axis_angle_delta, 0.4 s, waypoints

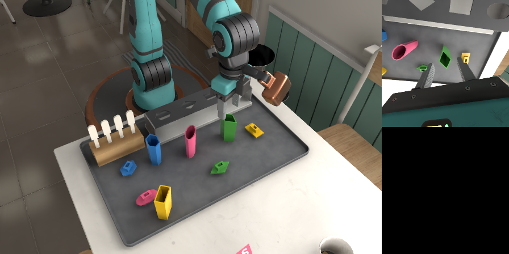R 589 -42 124, 0 0 -100, -25 97 0, 54. Camera 1082 -497 770, -56 38 -73, 57 82 -2

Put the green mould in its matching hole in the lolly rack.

position: 0.3 -0.1 -4.3; rotation: 0.00 0.02 -1.00 2.2
